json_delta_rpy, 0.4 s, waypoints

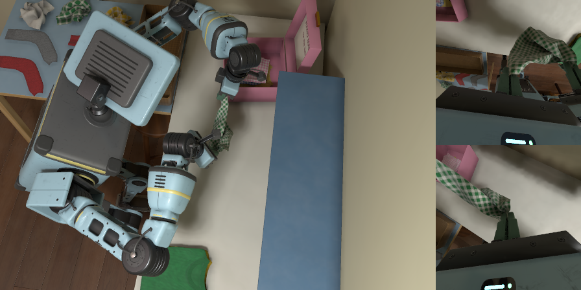R 471 -36 1096, 39 35 -85, 66 -75 0, 3. L 472 140 1153, -32 -6 -95, -4 -100 8, 2. Base. Camera 578 -639 2399, -7 43 -90, 99 13 -1

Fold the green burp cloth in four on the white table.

{"right": {"position": {"x": -1.9, "y": 7.7, "z": -4.1}, "rotation": {"roll": 0.1, "pitch": -0.5, "yaw": 3.9}, "grip": 0.09}, "left": {"position": {"x": -2.9, "y": 2.1, "z": 1.5}, "rotation": {"roll": 5.2, "pitch": 7.4, "yaw": 6.6}, "grip": 0.00}}
